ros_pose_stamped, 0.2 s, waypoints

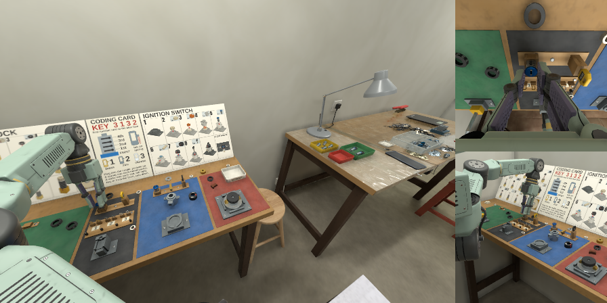R 738 283 56, -31 0 -95, 1 -100 0, 20. Base. Camera 238 -32 514, 77 -30 -56, -36 -93 0
pose: {position: {x: 0.7378, y: 0.2831, z: 0.0557}, orientation: {x: 0.988, y: 0.004, z: -0.155, w: 0.001}}
gripper: {position: 0.0195}
base: {forward: 0.0000, left: 0.0000, turn_left: 0.000}

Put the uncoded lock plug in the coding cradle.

pose: {position: {x: 0.7378, y: 0.2831, z: 0.0696}, orientation: {x: 0.988, y: 0.004, z: -0.155, w: 0.001}}
gripper: {position: 0.0087}
base: {forward: -0.0002, left: 0.0000, turn_left: 0.000}
